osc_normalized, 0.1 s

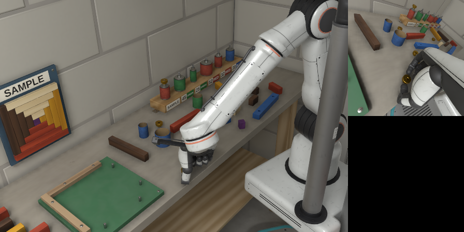R 278 349 -3, 9 11 -99, 74 -67 0, 20, tips 24 37 154, 24 96 156, 9 62 105, -14 57 94, -31 55 84. Base. Camera -517 894 832, 71 -46 -54, -57 -82 -5

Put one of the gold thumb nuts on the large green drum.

[0.000, 0.000, -0.003, 0.000, 0.000, 0.000, 0.71, 0.000, 0.000, 0.000, 0.000, 0.000, 0.000, 0.000, 0.000, 0.000, 0.000, 0.000, 0.000, 0.000, 0.000, 0.000, 0.000, 0.000, 0.000]
